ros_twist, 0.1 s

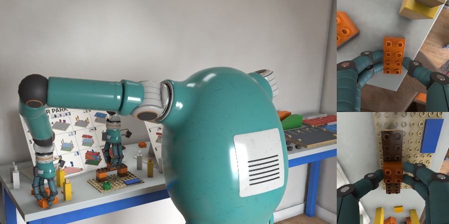R 438 179 70, -5 7 -100, -99 -10 4, 25, tips 0 -21 144, 12 22 146, -12 21 146. L 343 476 22, 1 1 -100, -96 -30 -1, 28, tips 0 23 145, 12 -22 147, -12 -22 147. Base. Camera -1074 862 714, 82 -51 -25, -53 -85 3

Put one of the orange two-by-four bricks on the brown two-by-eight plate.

right_twist: {linear: {x: 0.000, y: 0.000, z: 0.000}, angular: {x: 0.00, y: 0.00, z: 0.00}}
right_gripper: {position: 0.011}
right_thumb: {thumb_x: 0.000, thumb_y: 0.000, thumb_z: 0.000}
right_index: {index_x: 0.000, index_y: 0.000, index_z: 0.000}
right_middle: {middle_x: 0.000, middle_y: 0.000, middle_z: 0.000}
left_twist: {linear: {x: 0.000, y: 0.000, z: 0.000}, angular: {x: 0.00, y: 0.00, z: 0.00}}
left_gripper: {position: 0.013}
left_thumb: {thumb_x: 0.000, thumb_y: 0.000, thumb_z: 0.000}
left_index: {index_x: 0.000, index_y: 0.000, index_z: 0.000}
left_middle: {middle_x: 0.000, middle_y: 0.000, middle_z: 0.000}
cmd_vel: {linear: {x: 0.000, y: 0.000}, angular: {z: 0.00}}
